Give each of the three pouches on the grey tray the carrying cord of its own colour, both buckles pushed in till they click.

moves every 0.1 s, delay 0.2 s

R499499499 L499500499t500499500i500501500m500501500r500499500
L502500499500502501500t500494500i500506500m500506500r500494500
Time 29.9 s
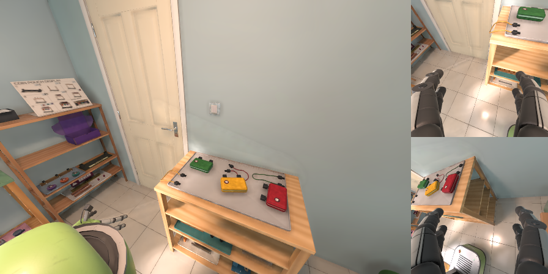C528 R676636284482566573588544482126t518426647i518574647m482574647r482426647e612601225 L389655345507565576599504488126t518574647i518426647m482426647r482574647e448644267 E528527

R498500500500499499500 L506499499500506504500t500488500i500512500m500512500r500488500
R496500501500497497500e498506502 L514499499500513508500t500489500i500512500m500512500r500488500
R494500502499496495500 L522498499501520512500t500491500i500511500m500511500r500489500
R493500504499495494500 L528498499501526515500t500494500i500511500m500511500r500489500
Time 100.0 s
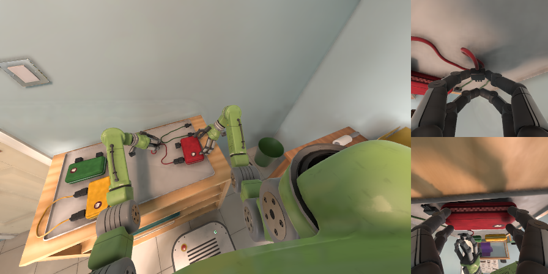C552 R492663362439577481529500404104t518440647i518560647m482559646r482441646e537631298 L430661365541580544428500569022t519515647i518477647m482495644r482507644e432624265 E478552

L514499495500521500500
L514499496500521499500
L514499496500520499500
L514500496500520500500
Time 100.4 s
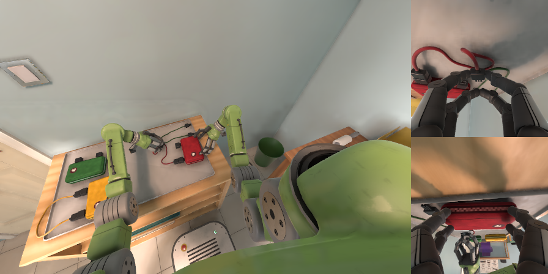C552 R492663362439577481529500404104t518440647i518560647m482559646r482441646e537631298 L436661363551580532448500585022t519515647i518477647m482495644r482507644e430620271 E478552

L515503496500520500500
L516505497500518500500
L512507498500511500500
L507507499
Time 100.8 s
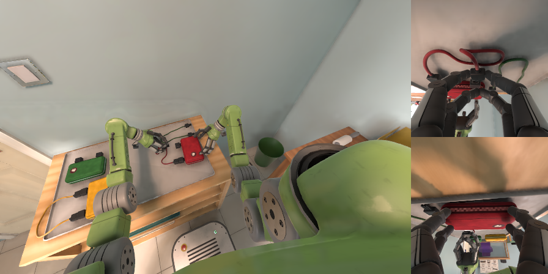C552 R492663362439577481529500404104t518440647i518560647m482559646r482441646e537631298 L442663362558580516473500596022t519515647i518477647m482495644r482507644e430616278 E478552

L503505499
L501501499500500500500
hold
hold
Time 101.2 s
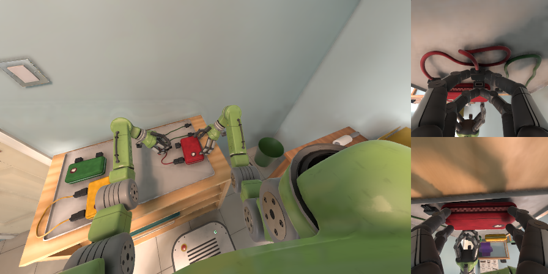C552 R492662362439577481529500404104t518440647i518560647m482559646r482441646e537631298 L444665362559580514477500597022t519515647i518477647m482495644r482507644e430616279 E478552

L501499499
L502499499
L505499500
L507499500
L508499501500499500500
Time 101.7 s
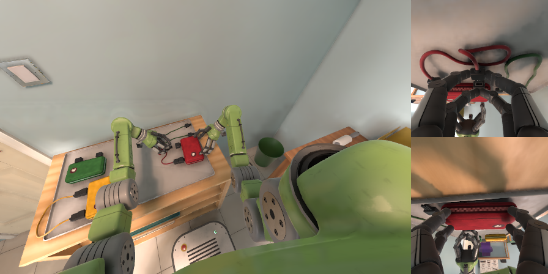C552 R492663362439577481529500404104t518440647i518560647m482559646r482441646e537631298 L445665362559580514477500597022t519515647i518477647m482495644r482507644e431616279 E478552

L508499501
L508499501
L508500501
L508500501
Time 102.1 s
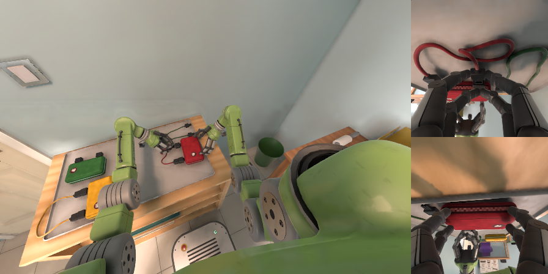C552 R492663362439577481529500404104t518440647i518560647m482559646r482441646e537631298 L449665363559580514476500597022t519515647i518477647m482495644r482507644e432617279 E478552

L507500501
L506499500
L504499500
Lt500483492i500525491m500512494r500488494
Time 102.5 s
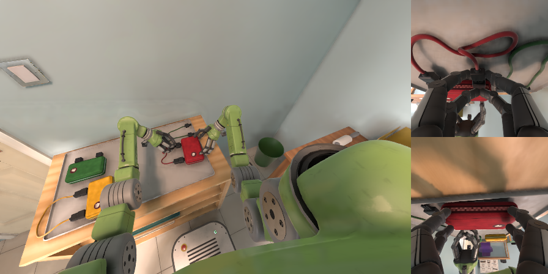C552 R492662362439577481529500404104t518440647i518560647m482559646r482441646e537631298 L451665364559580514476500597022t519515647i518477647m482495644r482507644e433617279 E478552

Rt500501500 Lt500480491i500529489m500516492r500484492
L502500499t500478489i500533486m500519489r500481489
Lt500476488i500536483m500521487r500478487
Lt500473485i500541479m500525483r500474483
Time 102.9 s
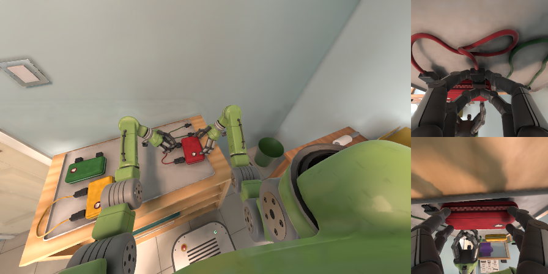C552 R492662362439577482528500404104t519440647i518560647m482559646r482441646e537631298 L451665364558580514476500597021t519515647i518477647m482496643r482507644e433617280 E478552

L502499500
R498500498t499501500 L503499500
R497500498 L505499501r500474484
R496500498 L508500502
R495500497500498501500t499502500 L509500502
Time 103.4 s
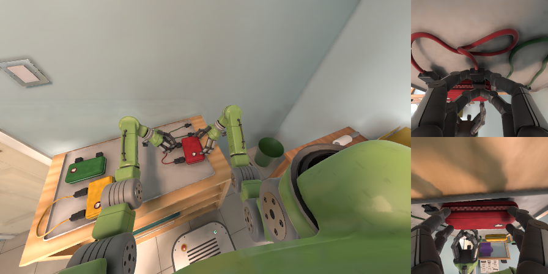C552 R492662362439577482528500404104t519440646i518560647m482559646r482441646e537631298 L452665364558580514476500597021t519514646i518477647m482496643r482506643e434616280 E478552

R495500497 L509499502
R494500497500497501500 L510499502
R493500496 L512499503
R492500496t497502501i500499500 L512499502
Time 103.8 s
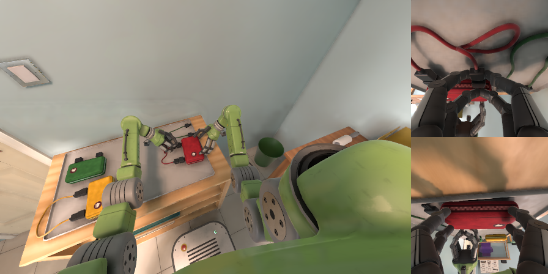C552 R492662362439577482529500404104t520440646i518560647m482559646r482441646e537631298 L454665365558580514476500597021t520514646i518477647m482496643r482506643e435616281 E478552

R492501496499497501500 L512499502
hold
hold
hold
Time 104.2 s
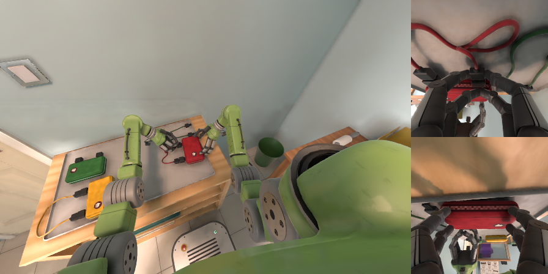C552 R492662362440578482529500404104t521440646i518560646m482559646r482441646e536631298 L454665365557581514476500597021t520514646i518477647m482496643r482506643e435616281 E478552

R491501495t495502501 L512500502
R490501495t495502502 L513500503
hold
Ri500499500
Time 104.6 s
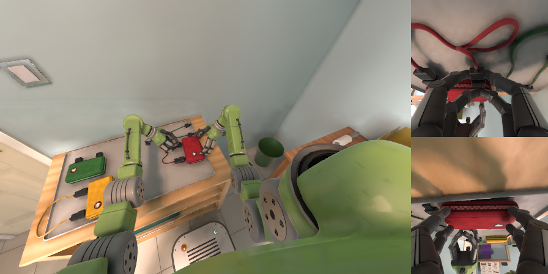C552 R492662362440578483528500404104t520440646i518560646m482559646r482441646e536631298 L455665366557581514476500597021t520514646i518477647m482496643r482506643e435616281 E478552

Rt494503501
Ri500499500
R489501495
R488501495t493504500 L514499502
R487502494499494503500 L515499503
hold
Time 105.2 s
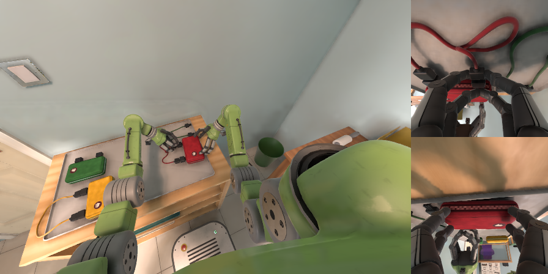C552 R492662362440579483527500404105t520439647i518560646m482559646r482441646e536631297 L455665366557581514476500597021t520514646i518477647m482496643r482506643e435616281 E478552

Rt493505501i500498501 L513498503
hold
R488501494
Rt493506501i500499501
R489501494 L511498501
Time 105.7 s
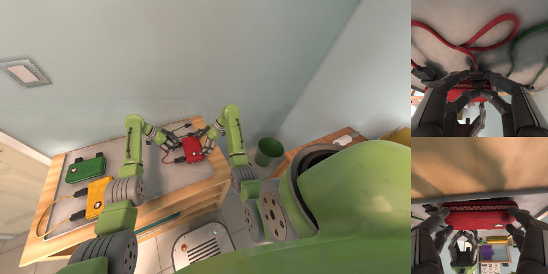C552 R492662362441579483527500404105t519439646i518560646m482559646r482441646e536631298 L455665366557581513477500597021t520514646i518477647m482496643r482506643e435615282 E478552

R490501495499495504500t493507501 L510498499
R492502495i500499501 L506498498
R495501496499496503500 L503499497
R497501496500497503500 L499499496
R499501497i500498501 L496499496
